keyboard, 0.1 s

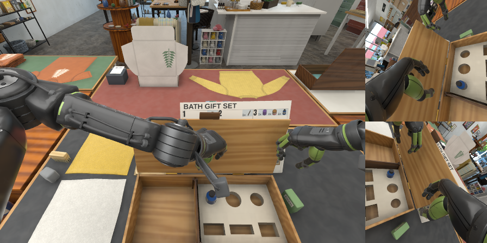R 308 408 276, -1 100 1, -70 -1 71, 30, tips 15 24 124, 24 70 126, 6 69 125, -10 40 66, -21 39 59. L 73 412 278, -2 98 19, -77 11 -63, 43, tips 15 -18 124, 24 -76 125, 6 -76 125, -10 -40 66, -22 -39 60. Base. Head 0 43. Camera 640, 0 68 73, 100 0 0

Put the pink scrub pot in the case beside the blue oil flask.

L> a5 r22 w6 l1 x1
